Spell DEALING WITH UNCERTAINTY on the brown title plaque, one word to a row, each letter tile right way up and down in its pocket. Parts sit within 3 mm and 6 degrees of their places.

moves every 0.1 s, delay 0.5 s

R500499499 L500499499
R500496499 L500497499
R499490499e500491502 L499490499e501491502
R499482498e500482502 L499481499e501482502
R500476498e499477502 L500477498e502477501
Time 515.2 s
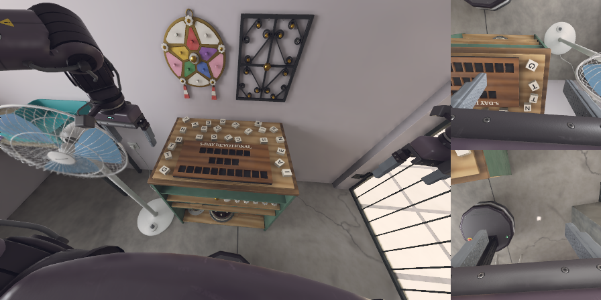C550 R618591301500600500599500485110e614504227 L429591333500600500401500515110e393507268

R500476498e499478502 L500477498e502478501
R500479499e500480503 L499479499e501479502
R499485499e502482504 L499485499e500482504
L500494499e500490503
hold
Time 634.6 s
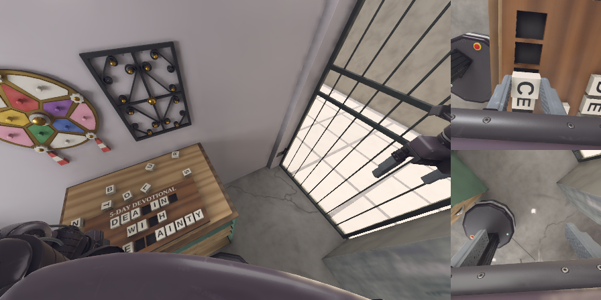C550 R618591302500600500599500485110e614504228 L398667264500600499455501589039e378546213

L500503499
hold
L500501499
hold
L500500499
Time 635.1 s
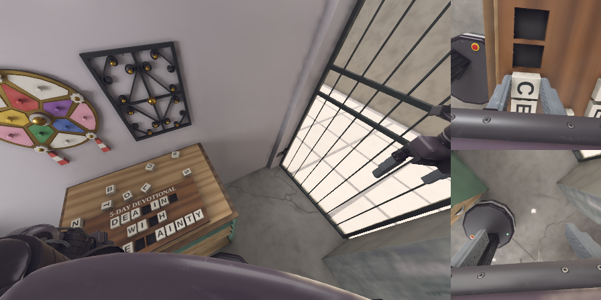C550 R618591302500600500599500485110e614504228 L398672265500600500455500590039e377548217

hold
hold
hold
L500500499500500500513
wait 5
L500499499
L500493499
L499486499501499500500
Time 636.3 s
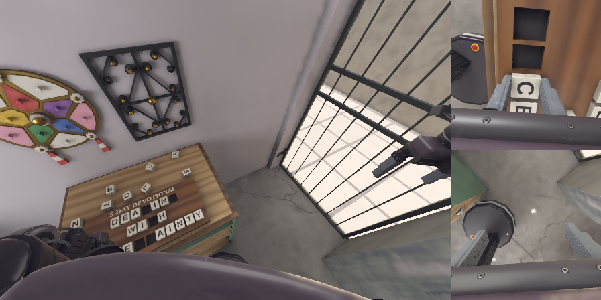C550 R618591302500600500599500485110e614504228 L398673265500600500455500590044e376548218

L487481491500486500500
L470479481500470500500
L457484473500460500500e517476475
L449493469500456500500e510473493
L447502470500457500500e504482502
L450509473500459500500
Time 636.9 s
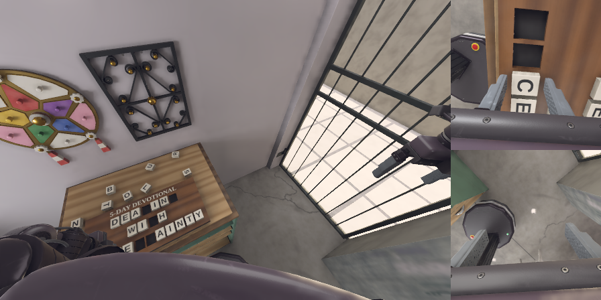C550 R618591302500600500599500485110e614504228 L398670265500600501455499589052e377546216

L461513478500466500500
L475513484500476500500
L487509491500487500500
hold
hold
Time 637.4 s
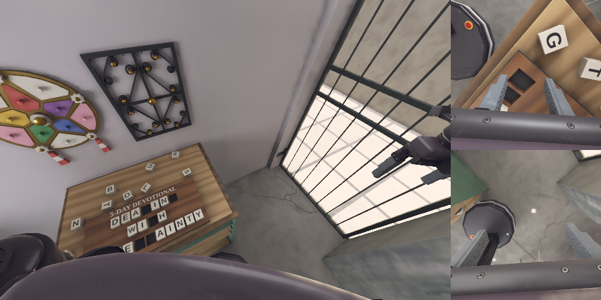C550 R618591302500600500599500485110e614504229 L375664251500600500407500537052e384535207

hold
hold
hold
L500509499
L501517499
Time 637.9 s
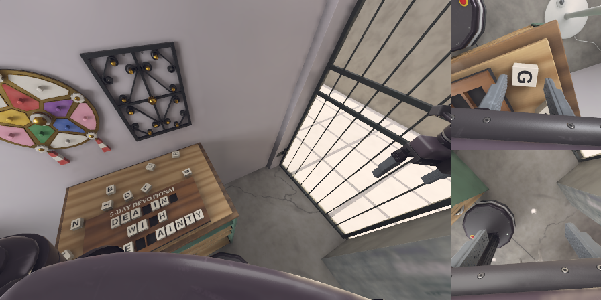C550 R618591302500600500599500485110e615504229 L363670244500600500400500499052e384540206

L500516500
L500511500500500501477
L500505499
hold
hold
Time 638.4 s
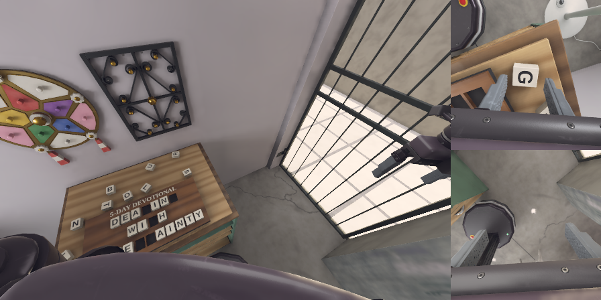C550 R618591302500600500599500485110e614504228 L363671244500600500400500499052e383540206

hold
hold
L501498500
L501488499e505495493
L503478501
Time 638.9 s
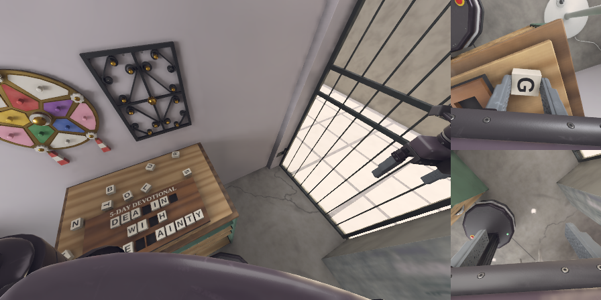C550 R618591302500600500599500485110e614504228 L363676244499600500400499499040e382544208

L514474512501506499500
L528476526500513499500
L537482536500516500500
L541488541500517500500e490502517
L543492542500518500500e487509521
